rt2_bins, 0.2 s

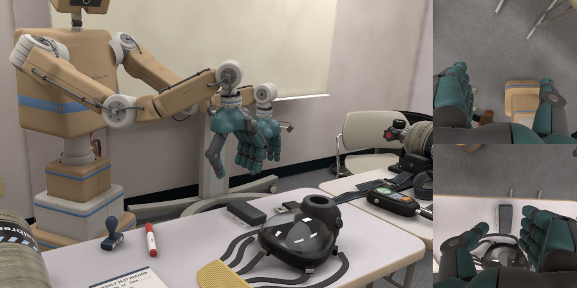R 706 -150 888, 8 6 -99, 54 84 10, 72, tips 0 -50 180, 43 48 183, 14 48 183, -14 48 183, -43 48 183. L 678 242 773, 0 0 -100, 0 -100 0, 156, tips 0 97 180, 43 -93 183, 14 -93 183, -14 -93 183, -43 -93 183. Camera 1067 -1212 1295, -35 89 -29, 93 38 4

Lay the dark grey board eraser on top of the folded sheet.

1 128 128 128 128 128 128 136 128 128 128 128 128 128 128 128 128 128 128 128 128 128 128 128 128 128 128 128 128 0 128 128 128 128 128 128 128 128 128 128 128 128 128 128 128
